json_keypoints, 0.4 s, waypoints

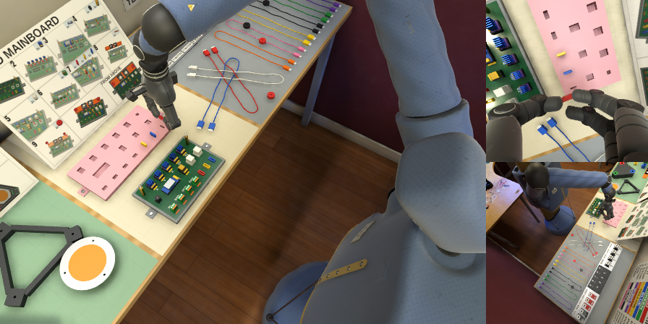R 752 -60 808, 6 1 -100, 93 -37 5, 8, tips 0 -18 158, 15 17 160, -15 9 159. Base. Camera 233 352 1618, 27 -44 -85, -83 -56 3
{"arm": {"points": [745.6, -60.6, 928.1, 739.2, -54.4, 807.6, 765.6, -65.0, 809.0], "thumb": [0.0, -18.3, 158.1], "index": [15.2, 16.8, 160.2], "middle": [-15.2, 8.6, 159.1]}, "base": [0.0, 0.0, 0.000]}

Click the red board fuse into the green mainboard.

{"arm": {"points": [671.5, -38.4, 958.1, 668.0, -34.6, 837.8, 686.5, -42.1, 838.7], "thumb": [0.0, -15.3, 157.1], "index": [15.2, 12.8, 159.2], "middle": [-15.2, 9.3, 159.3]}, "base": [0.0, 0.0, 0.001]}
